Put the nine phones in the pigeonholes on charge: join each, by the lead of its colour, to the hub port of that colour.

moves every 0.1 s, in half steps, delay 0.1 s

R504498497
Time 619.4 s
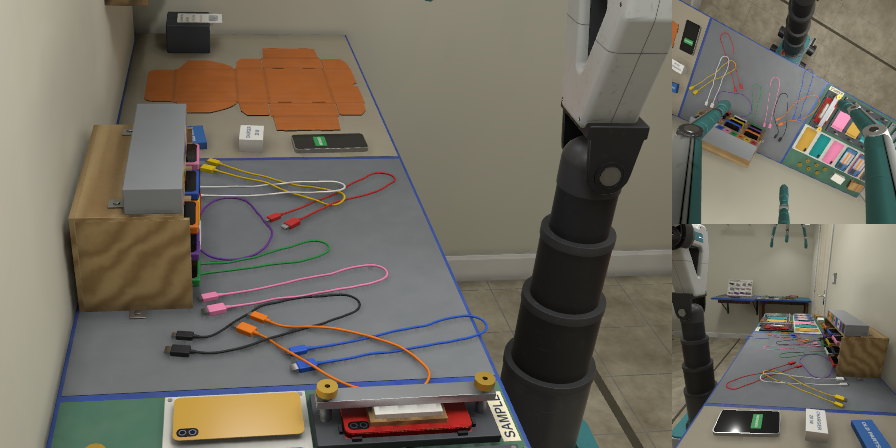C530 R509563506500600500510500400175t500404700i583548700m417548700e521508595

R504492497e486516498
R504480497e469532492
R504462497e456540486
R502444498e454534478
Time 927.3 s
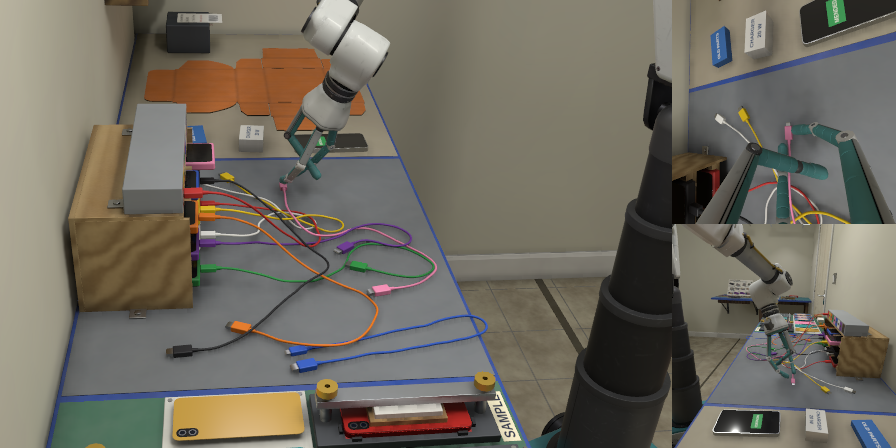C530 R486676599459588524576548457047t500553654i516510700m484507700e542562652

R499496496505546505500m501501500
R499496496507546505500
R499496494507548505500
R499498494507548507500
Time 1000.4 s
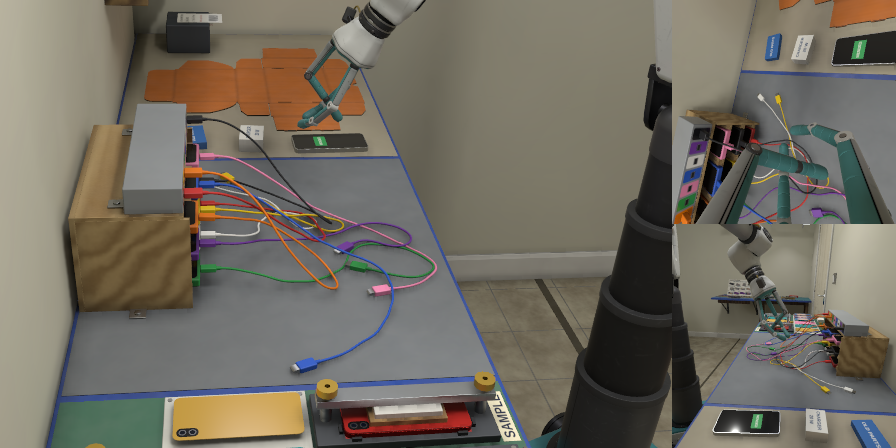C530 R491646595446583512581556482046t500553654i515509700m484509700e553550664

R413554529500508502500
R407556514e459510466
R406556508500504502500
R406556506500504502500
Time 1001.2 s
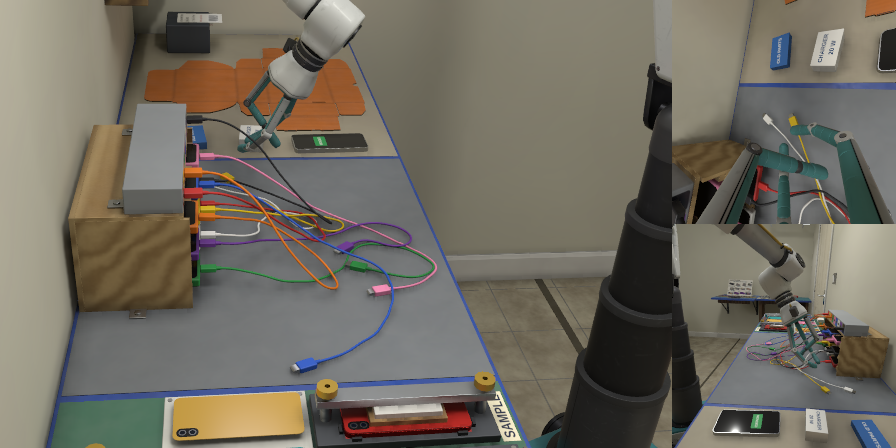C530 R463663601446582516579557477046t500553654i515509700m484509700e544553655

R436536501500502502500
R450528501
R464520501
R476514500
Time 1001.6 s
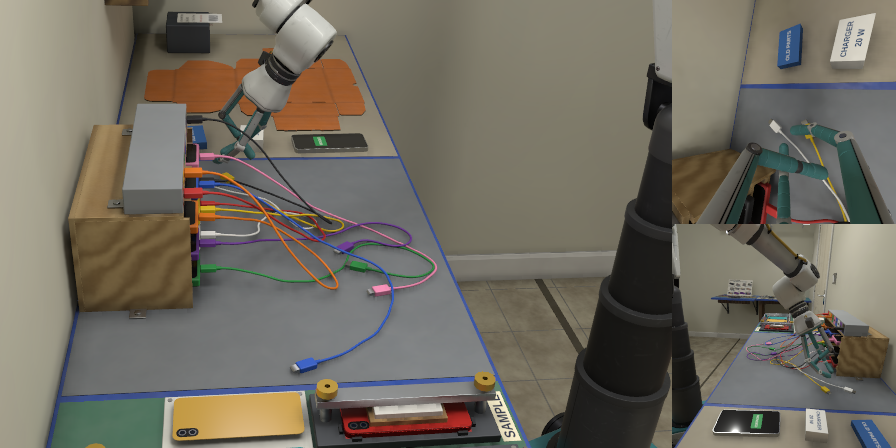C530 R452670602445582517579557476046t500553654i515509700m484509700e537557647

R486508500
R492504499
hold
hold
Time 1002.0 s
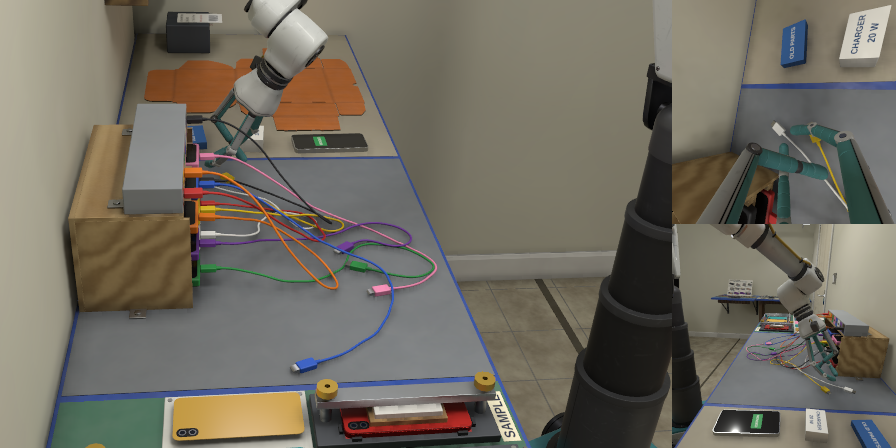C530 R450671602445582516579557477046t500553654i515509700m484509700e537558646

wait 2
R492504497500502500500
R477510497
R459520494
R448528491500502500500e471520452
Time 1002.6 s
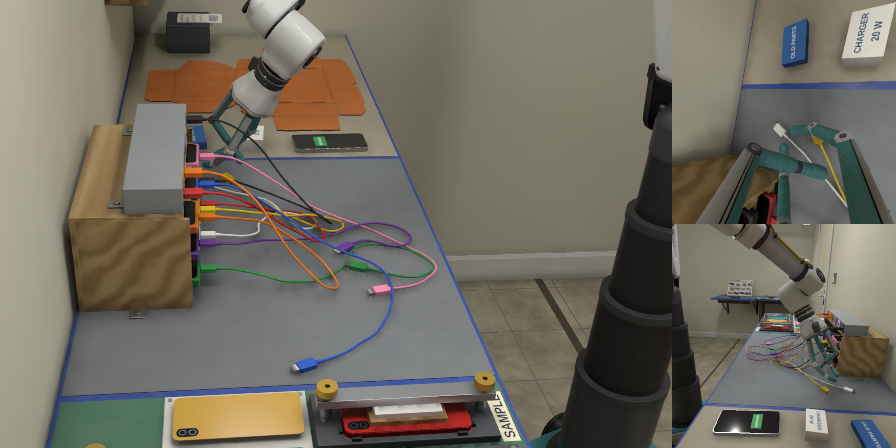C530 R449672602445582517578557476046t500553654i515509700m484509700e536558645

R450534493e468522446
R461536494500502502500e475524453
R475532496500502502500e483522464
R490530497
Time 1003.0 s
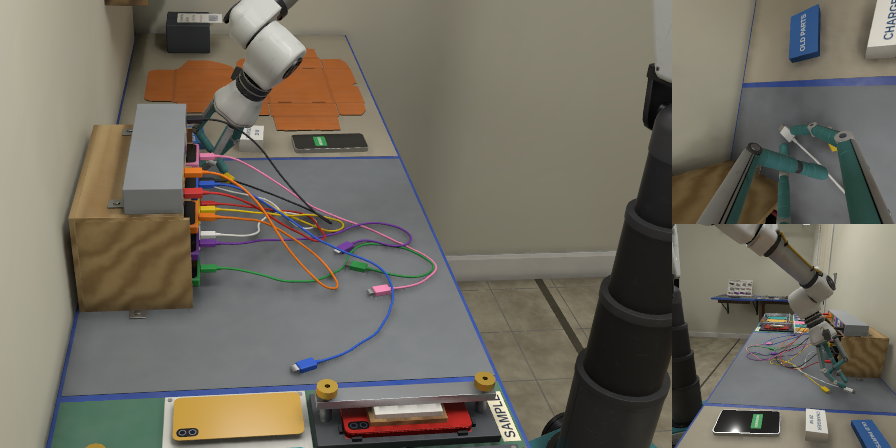C530 R441677601446582517578557475046t500553654i515509700m484509700e531561638

R496524499
R500520500
R502514500
R504512499i500501500m500501500
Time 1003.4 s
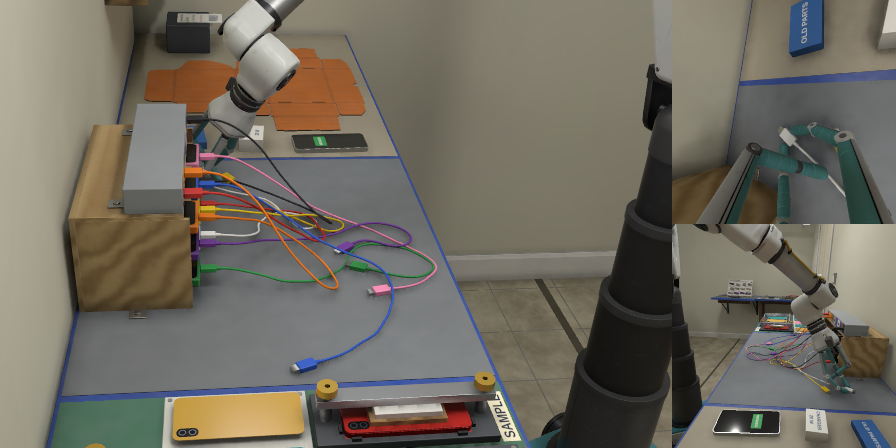C530 R439681601445582518578558475045t500553654i516508700m485508699e530564635

Ri499504500m500503500
Ri499507500m500506501
Ri498510501m499509502
Ri497513502m499511503
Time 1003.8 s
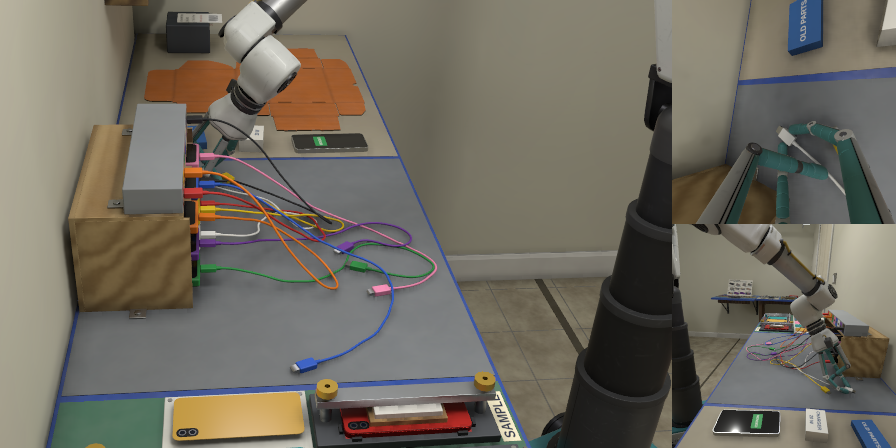C530 R439682601445582518578558475045t500553654i516506698m485507698e530564634

Ri496515503m498513504
hold
Ri487494499m512493499
Ri478488491m522487491
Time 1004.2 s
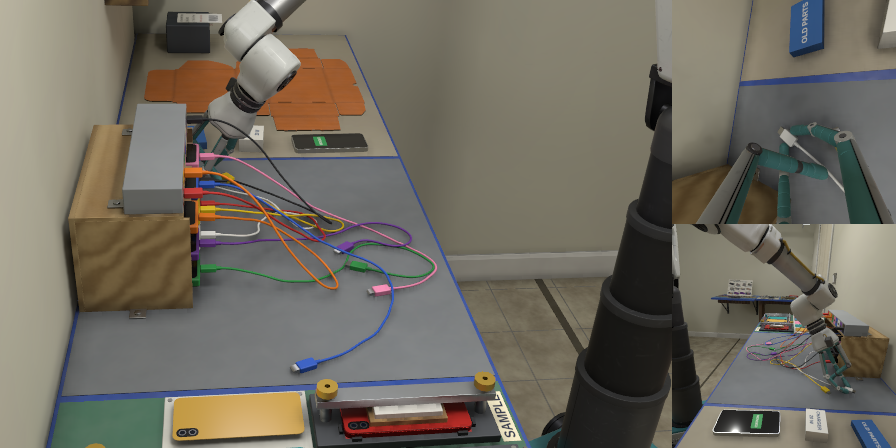C530 R439681601445581518577558475045t500553654i515508700m485509700e530564634

Ri481490491m520489491
Ri484499494m517499493
Rm517502495
hold
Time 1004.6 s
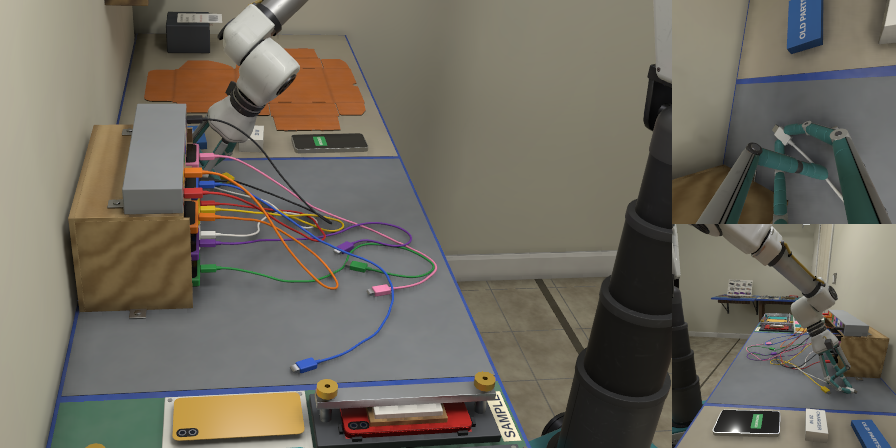C530 R439683601445582518578558475038t500553654i512500697m488499697e530565634

hold
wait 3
R506492501
R508484503500498500500
R510472503500496500500
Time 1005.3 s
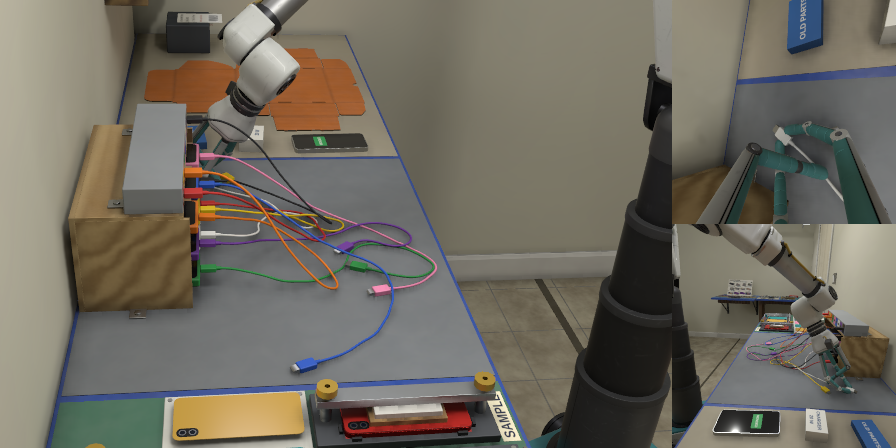C530 R439683601445582518578558475039t500553654i512501698m488500698e530564634

R515458504500492500500
R520444501500490500500
R527434504500486500500
R535426501500482500500
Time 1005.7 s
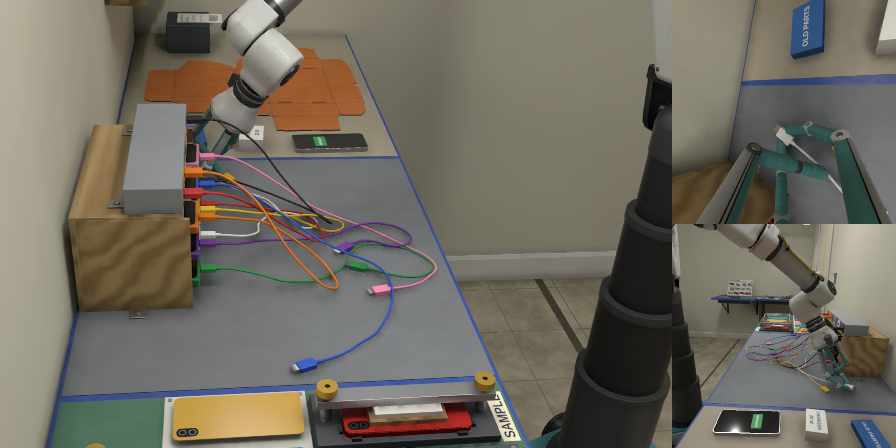C530 R440678601445582516579558477039t500553654i513502698m488502698e532562638

R540420500500478500500
R548418497500474500500
R554414494500470500500
R557414492500468500500
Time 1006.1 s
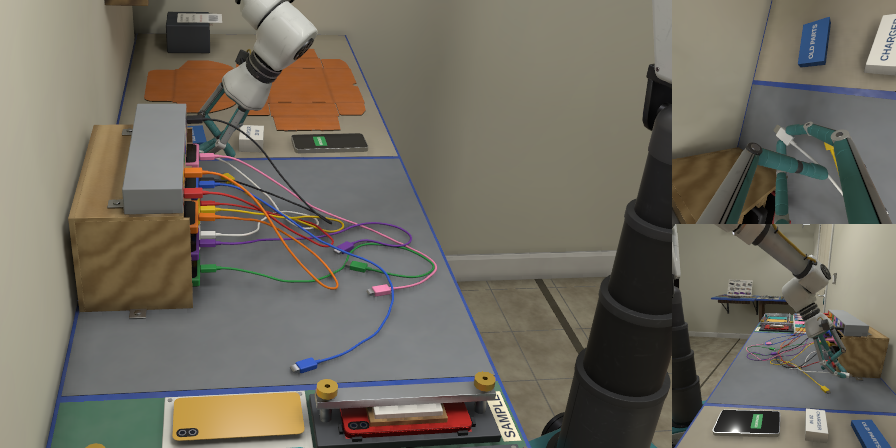C530 R445667601443582510580558485039t500553654i513502698m488502698e537556647

R559412489500466500500
R560416483500466500500
R559416477500466500500
R558420465500466500500
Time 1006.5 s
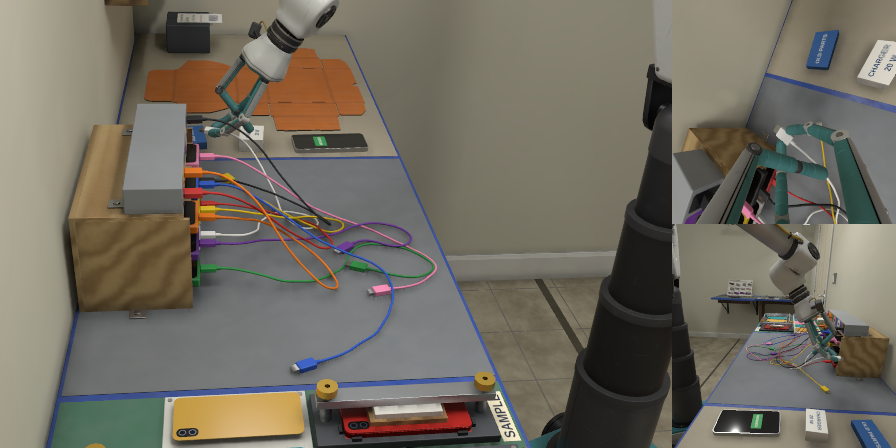C530 R454653599442582500582558501039t500553654i513502698m488502698e549551660

R556426455500468500500
R552432444500468500500
R551438436500472500500
R546446427500474500500
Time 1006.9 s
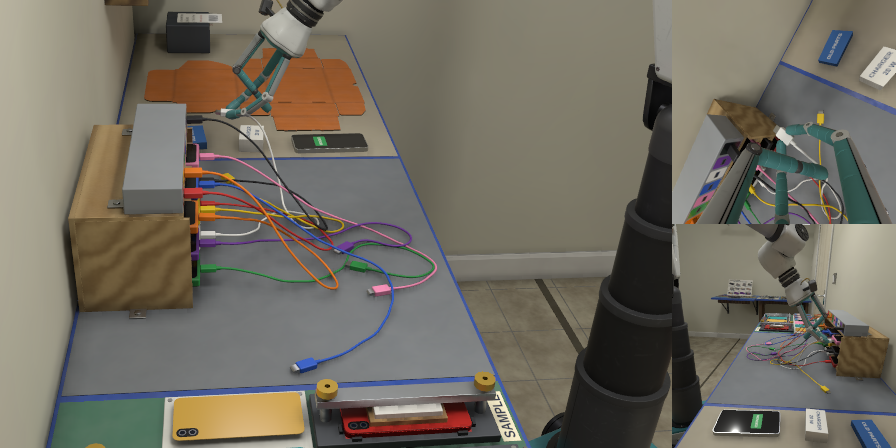C530 R462642592443582490580558515039t500553654i513502698m488502698e554549664

R541452421500476500500
R534464414500478500500
R527474411500482500500
R521484406500486498500e457500466
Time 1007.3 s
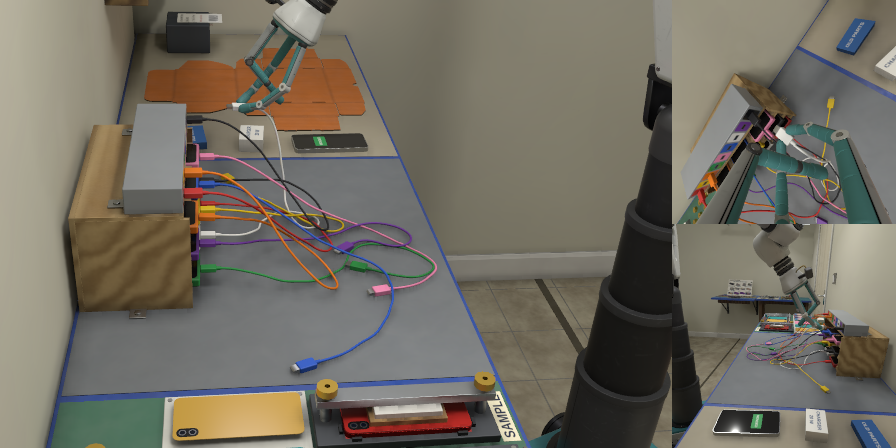C530 R468636580445582483578558525039t500553654i513502698m488502698e552548663

R514492405500490498500e447498453
R506500406500496500500
R495506412500502500500
R477514427500514500500
